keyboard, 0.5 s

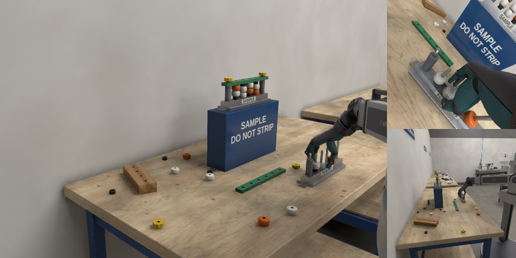R 447 476 1248, 0 100 0, -87 0 49, 41, tips 16 19 122, 21 75 123, 4 75 122, -12 74 119, -27 76 107. Base. Camera 526, 0 27 96, 100 0 0

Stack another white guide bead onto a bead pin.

> a1 r51 s1 e1 x1 thumb -1 -1 0 index 0 1 0 middle 0 1 1 ring 0 2 0 little 0 2 0
